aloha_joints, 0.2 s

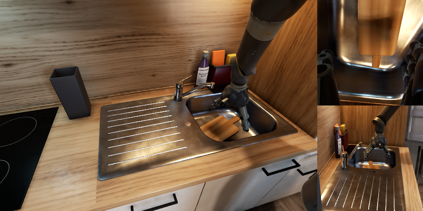R joints -42 50 -44 115 37 37 -52, 555 8 890, 5 -15 -99, 98 20 2, 152, tips 0 -93 176, 30 91 178, 0 90 178, -30 90 178. Torso joints 841. Camera 83 497 1416, 76 -19 -62, -25 -97 -1
[-0.734, 0.874, -0.760, 2.001, 0.651, 0.646, -0.908, 1.00, 0.000, -0.093, 0.176, 0.030, 0.091, 0.178, 0.000, 0.090, 0.178, -0.030, 0.090, 0.178, 0.841]

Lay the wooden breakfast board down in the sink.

[-0.733, 0.766, -0.817, 2.071, 0.583, 0.704, -0.966, 1.00, 0.000, -0.093, 0.176, 0.030, 0.091, 0.179, 0.000, 0.090, 0.178, -0.030, 0.090, 0.178, 0.841]
